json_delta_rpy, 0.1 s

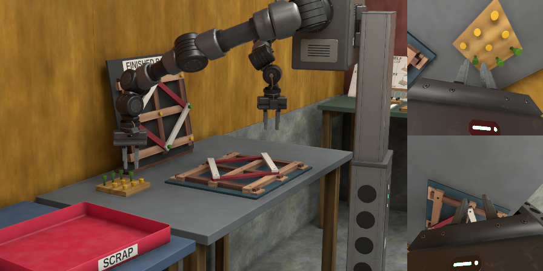R 300 -219 933, 0 0 -100, -91 -42 0, 33. L 644 315 874, 0 0 -100, 91 42 0, 25. Base. Camera -352 2195 1432, 35 -91 -21, -93 -36 0

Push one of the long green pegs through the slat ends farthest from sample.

{"left": {"position": {"x": 0.1, "y": 0.1, "z": -1.1}}}
